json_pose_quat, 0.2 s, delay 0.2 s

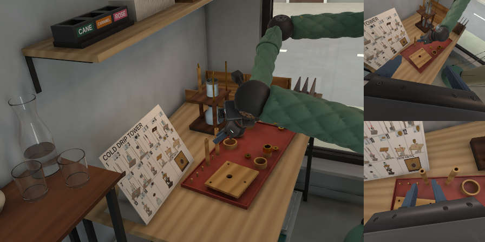R 873 170 156, 70 -13 -70, -18 -98 0, 36. L 759 486 431, 17 -75 -64, -97 -22 0, 110. Camera 710 1385 927, 21 -85 -49, -98 -20 -9
{"right": {"position": [0.873, 0.170, 0.156], "rotation": [0.035, 0.919, -0.085, 0.383], "gripper": 0.036}, "left": {"position": [0.759, 0.486, 0.431], "rotation": [0.263, 0.709, -0.564, 0.332], "gripper": 0.110}}

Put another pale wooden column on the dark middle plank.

{"right": {"position": [0.916, 0.161, 0.111], "rotation": [0.034, 0.920, -0.081, 0.382]}, "left": {"position": [0.760, 0.486, 0.431]}}
